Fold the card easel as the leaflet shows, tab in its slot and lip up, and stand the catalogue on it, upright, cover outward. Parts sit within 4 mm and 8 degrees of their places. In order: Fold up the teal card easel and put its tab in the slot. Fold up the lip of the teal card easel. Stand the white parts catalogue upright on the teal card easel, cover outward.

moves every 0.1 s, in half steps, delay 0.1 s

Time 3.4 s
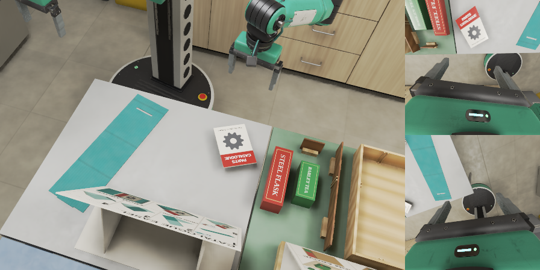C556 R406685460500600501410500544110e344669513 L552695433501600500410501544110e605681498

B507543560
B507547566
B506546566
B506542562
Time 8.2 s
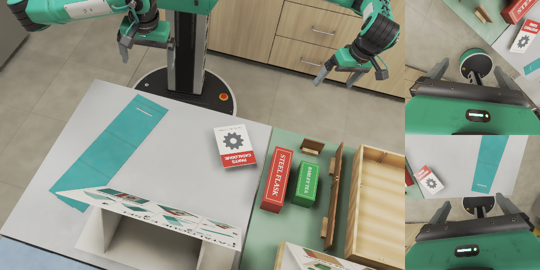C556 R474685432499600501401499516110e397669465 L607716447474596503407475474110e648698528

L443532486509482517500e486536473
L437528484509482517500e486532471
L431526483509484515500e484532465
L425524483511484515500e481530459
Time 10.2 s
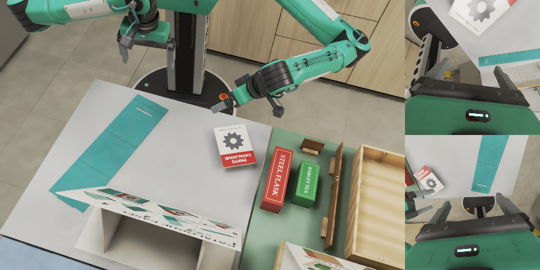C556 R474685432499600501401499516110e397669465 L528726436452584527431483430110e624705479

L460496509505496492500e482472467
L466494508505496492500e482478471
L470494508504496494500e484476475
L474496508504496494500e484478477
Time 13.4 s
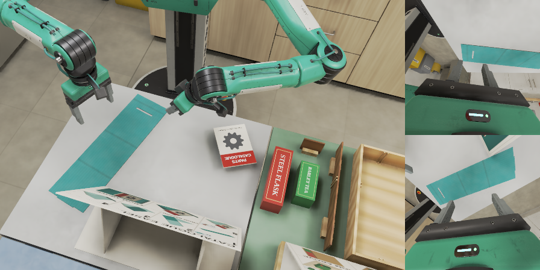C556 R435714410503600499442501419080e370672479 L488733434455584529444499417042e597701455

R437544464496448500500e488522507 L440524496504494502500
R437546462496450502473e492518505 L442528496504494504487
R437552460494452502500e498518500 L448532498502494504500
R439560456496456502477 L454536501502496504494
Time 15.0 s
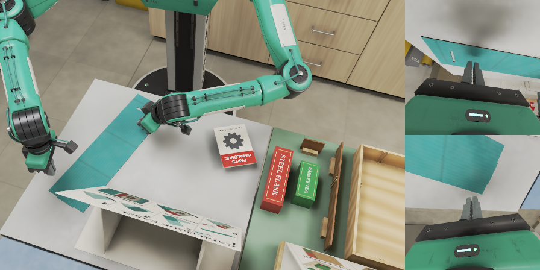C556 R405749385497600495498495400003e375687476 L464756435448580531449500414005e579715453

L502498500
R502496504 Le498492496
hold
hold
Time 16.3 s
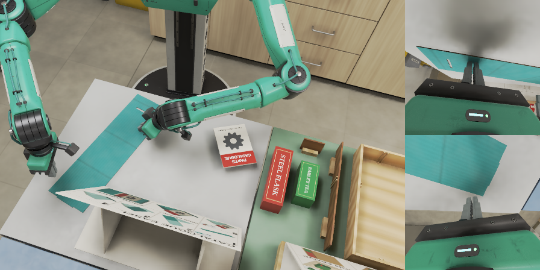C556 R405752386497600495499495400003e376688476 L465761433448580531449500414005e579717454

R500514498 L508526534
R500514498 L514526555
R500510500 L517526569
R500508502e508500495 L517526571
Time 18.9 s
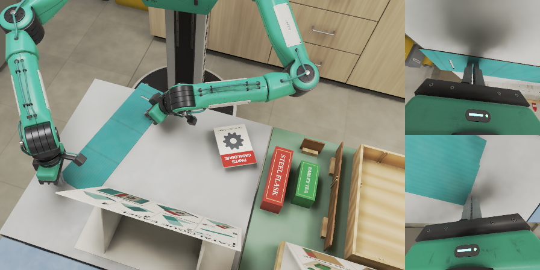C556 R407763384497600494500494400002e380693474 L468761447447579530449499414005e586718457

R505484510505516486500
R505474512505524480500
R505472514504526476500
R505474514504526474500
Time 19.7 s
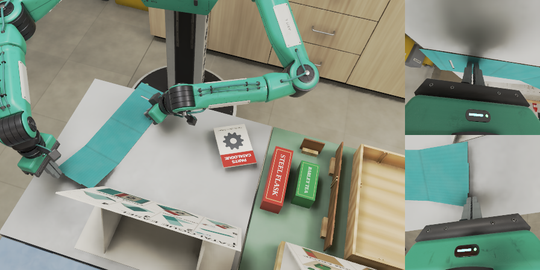C556 R407754387525597495464505407002e371693480 L468761447448579531449499414005e586719457

R514470525515528481500
R518466531519522485500
R523464537521516489500
R531464542519506491500
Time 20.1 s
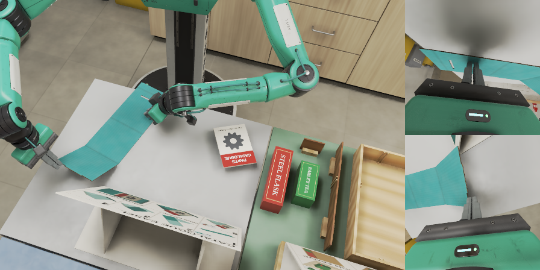C556 R409745392535594500449519416001e368692482 L468761447448579531449499414005e586718457

R539470545515496491500 L498526506502500498500
R545476547514494493500 L498526506504498504500
R547484545514494495509 L498524504507498508500
R546504535514496497500e510502495 L498524504507498510500
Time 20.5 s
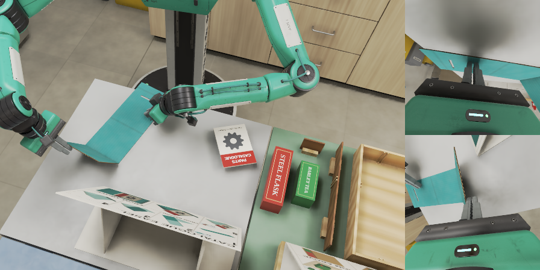C556 R419740401539592511453530417009e367692483 L468761447444576532449500414005e588720459

R540520525510498499517 L498526504507498510500
R537516520506498502500 L498526502507498510500
R539510517502498504514 L498526502507498510500
R531478520498498504500 L500526502507498510500
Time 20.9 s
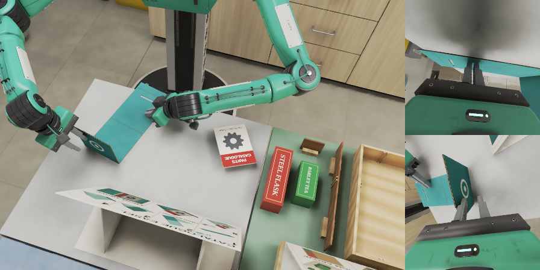C556 R426742405537591516454533418040e368692481 L468761447436568536450499413005e590724462

R522446533494500502522 L502526504507498510500
R523440547492500503500 L502526504507498508500e503518514
R528450554492500505526 L502526504506498506500e503514512
R532460558490500505500 L502526504504498502500
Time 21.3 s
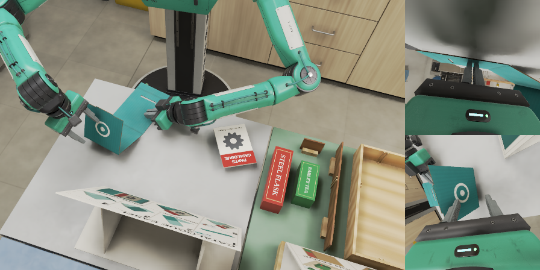C556 R432731414534593511453527416083e363688485 L468761447430560539451499413005e591727465

R534472564490500505522
R539484574490500505500e475490522
R543496579490500505506e479492519
R544510581492500505500e483502517
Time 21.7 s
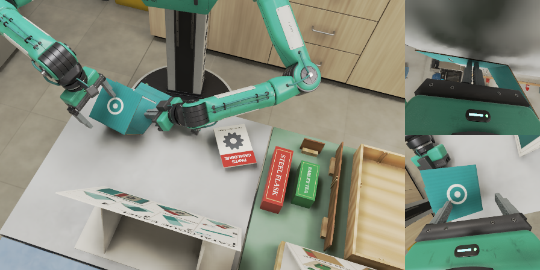C556 R440727429530595503451518414110e357686490 L468761447429558539452499412005e592727465

R543520579492498503500e487510515
R537526568492498503500
R528524554494500504500
R516516531496500502500
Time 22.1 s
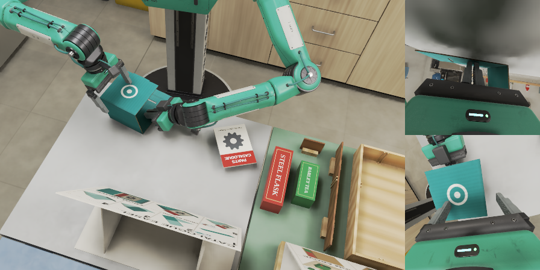C556 R448732443528596497451511414110e355687493 L468761447428558539452499412005e592728465

R507506510
hold
hold
hold
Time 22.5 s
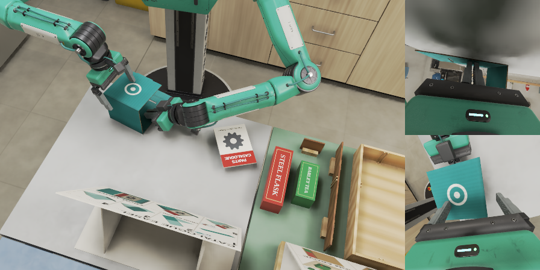C556 R449732445528596496451510413110e355688493 L468761447429558539452499412005e592728465

hold
R502502498
hold
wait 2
R507508518492498505500
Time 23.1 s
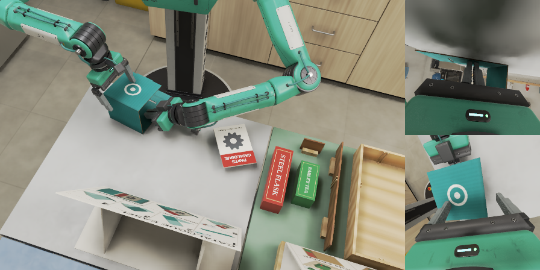C556 R449733444528596496451511413110e355688493 L468761447429558539452499412005e592728465

R512518533486498507500
R512528535486498507500
R510536529490498505491
R509540519
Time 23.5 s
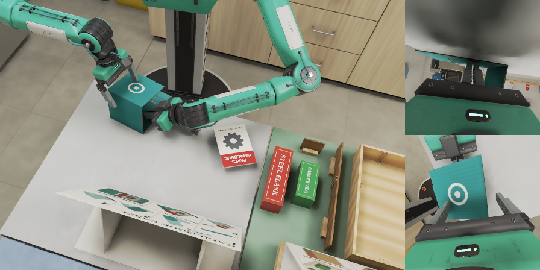C556 R452737450523597489452501412110e354690494 L468761447428558539452499412005e592728465

R507542514500500502474
R504538506
R500534502500500500489
R498528498e500506502
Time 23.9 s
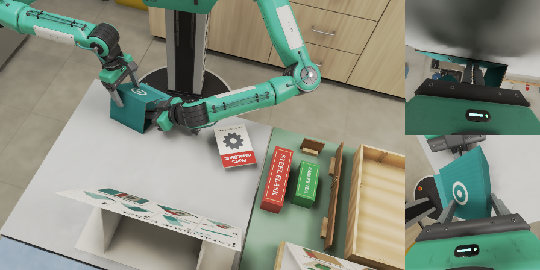C556 R453745452522597488452500412074e355694494 L468761447428558539452499412005e592728465

R498526496
R500514500
R502506506
R505502508
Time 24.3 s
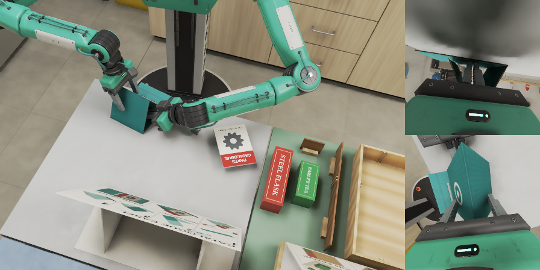C556 R453749452523597488452500412073e355695495 L468761447428558539452499412005e592728465

R505500508
R505498510
R505494510
R507492512
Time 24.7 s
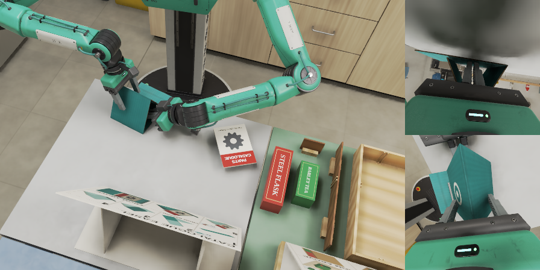C556 R453749453522597487452499412074e355695494 L468761447429558539452499412005e592728465

R507490512
R507492510
R507492510
hold
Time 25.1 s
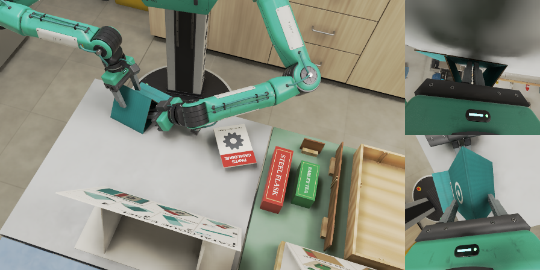C556 R454748455522597487452499412073e355695494 L468761447429558539452499412005e592728465

hold
R504498506
hold
R504494504502500500517
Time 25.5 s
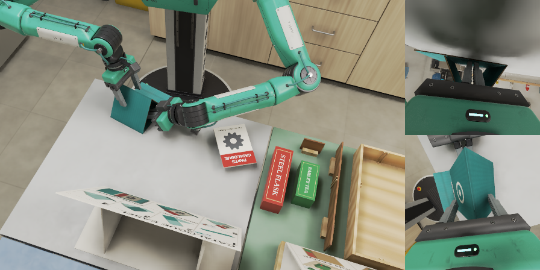C556 R454747455522597487452499412073e355694494 L468761447428558539452499412005e592728465

R508474503502502502500
R514450501502504506500
R526432506505502512500
R539430515503502518478
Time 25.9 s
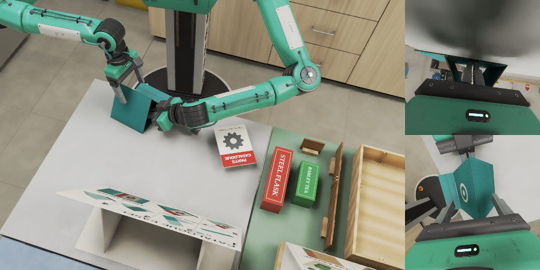C556 R457738456518598489451499413090e359689489 L468761447428558539452499412005e592728465

R550454531500502524500
R557486542496502526460
R560518550492502527475e602480433
R558542554488502525475e604498441
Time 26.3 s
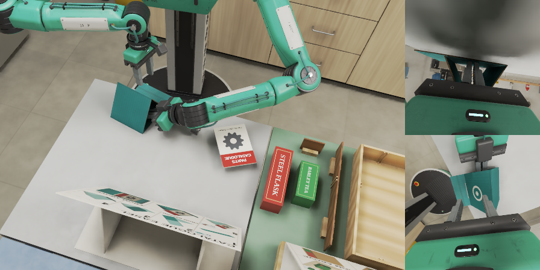C556 R469734464499599486450487414043e377683474 L468761447428558539452499412005e592728465

R548558551487502521500e595514453
R535566546487500517492e584532468
R525572540485500513500e569538477
R521574537485500509500
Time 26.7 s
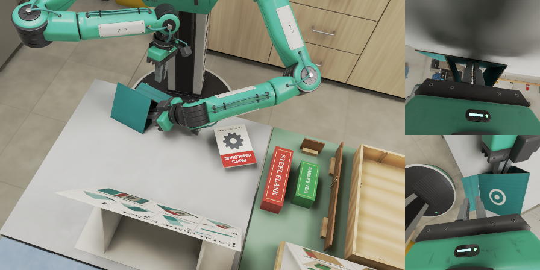C556 R478748474486596475453471417015e396688466 L468761447428558539452499412005e592728465

R516572531486500507500
R512568525490500505500
R505558514494500502500
R498546500
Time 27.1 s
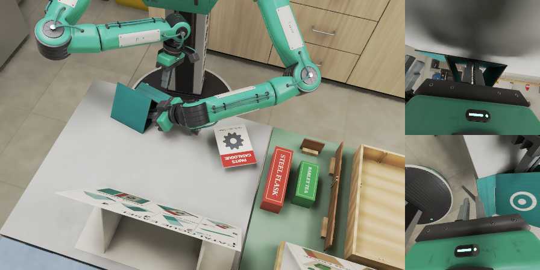C556 R481762479481593468454463419015e405697465 L468761447428558539452499412005e592728465

R491530489
R489514483
R489494485
R493480490
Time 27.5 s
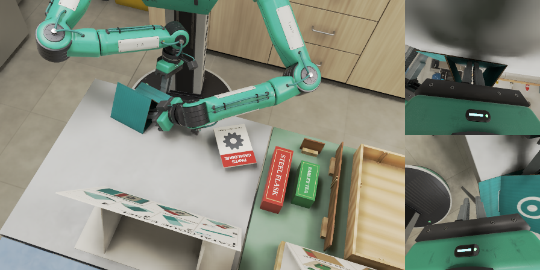C556 R479766476482593468454463419014e403698466 L468761447428558539452499412005e592728465

R491474487
R489472483500500500500
R486476477504500498500
R484484475508500495500
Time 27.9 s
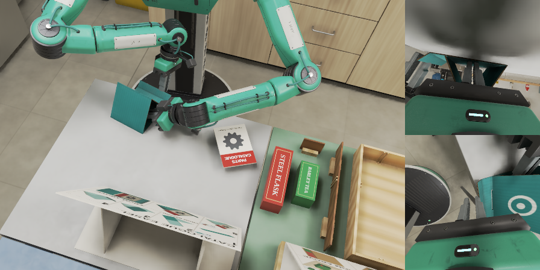C556 R478761474483594470454465419014e399695466 L468761447428558539452499412005e592728465

R484494473512500493500
R484502471515500491500
R486514475515500491500
R489520481513500491500e469504514
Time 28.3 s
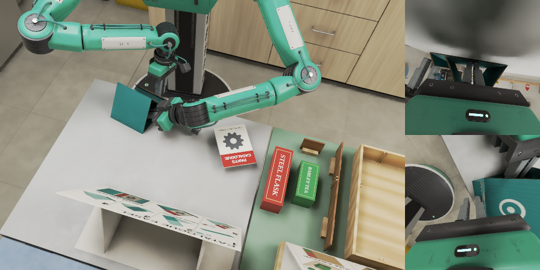C556 R475761469488597480452476415015e391694469 L468761447428558539452499412005e592728465

R493516488 L502526504
hold
R498502496500500500500
hold
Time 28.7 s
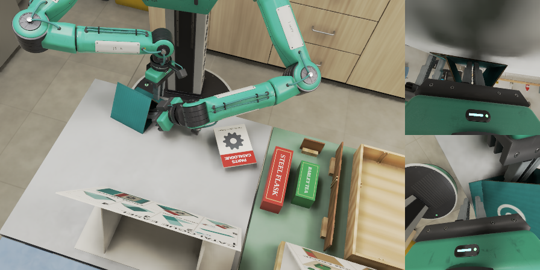C556 R475762468490598483452481415014e389694470 L468761447428558539452499412005e592728465

R498500498
R502490506500500500500
R507476512 L502522504
R507456512502498496500 L508506499498502494500
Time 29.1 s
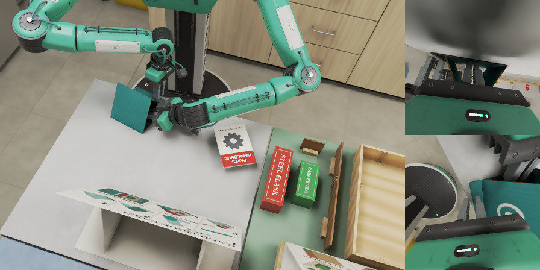C556 R475760469490598483452481415015e389693469 L468761447429558539452500412005e592728465

R500440506504498494500 L517484491497502492500
R484422499505498490500 L535462478495502490500
R470412494507498485500 L554446468493502490500
R451414485507498483500 L570446461489506487500
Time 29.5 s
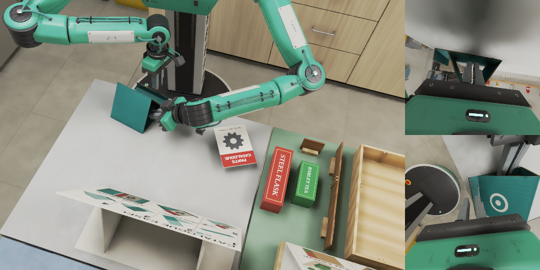C556 R472744468498599487452488413015e381686472 L476754442432563538451500413005e596722464

R433426483505498484500 L581454452485512485506
R417438482503500486500 L592464442477522482500
R411446484501500488506 L602474437471532480524e521440485
R403458489501500492500e407478584 L608478435468538478500e517438485
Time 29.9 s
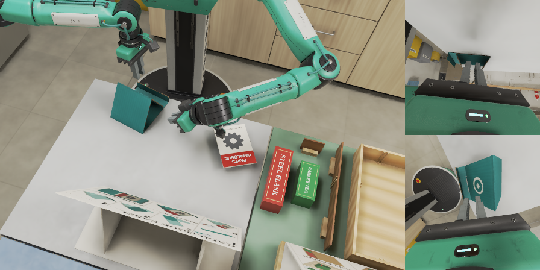C556 R456730465509599489451495413021e360680487 L495746430447577536438494422032e602710462

R397470495504500496520 L612480432466540478527
R398478501504500500500 L612480430466540476500
R398488505504500504526 L612482430466538476528
R398490505504500506500 L606488431466538478500
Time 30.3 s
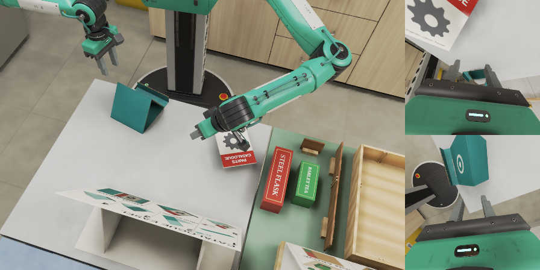C556 R433725464510599492452498413062e344677506 L519741415470591528417489445080e606699460

R402490505504500504530 L600496435468538478524
R412492504504500504500 L586514444474536478500e506474498
R428494505504502504522 L571532455479532479506
R460496503 L556544466485528483500
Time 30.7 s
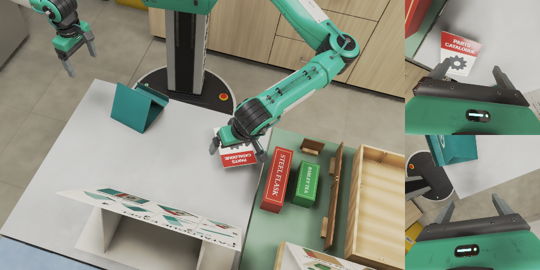C556 R414724465508600496451500413110e336677522 L537743403490598515405495470110e609694461

R488498503 L542544475489522485500
L523528486493514490500
hold
L500500502
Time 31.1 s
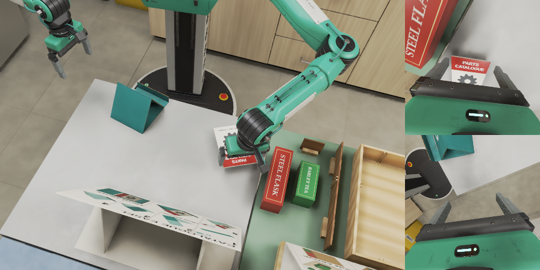C556 R413723465507600496451500413110e335677523 L543749399498599511402500481110e609695461

hold
hold
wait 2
R500498504 L500500504
hold
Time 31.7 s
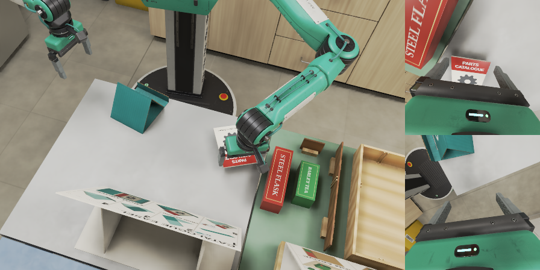C556 R413723466507600496451500413110e335677523 L543749399498599511402500481110e609695461

hold
R502498502
Re502492494
hold
hold
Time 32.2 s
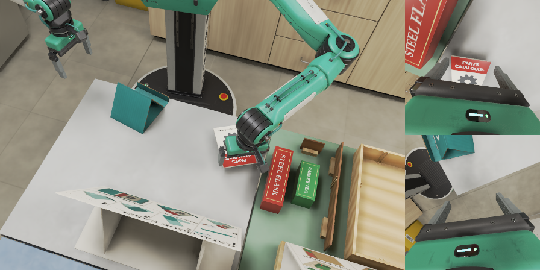C556 R413723466507600496451500413110e335676523 L543749399498599511402500481110e609694461

L504514502498498500500
L508526501
L506532504
L502526502
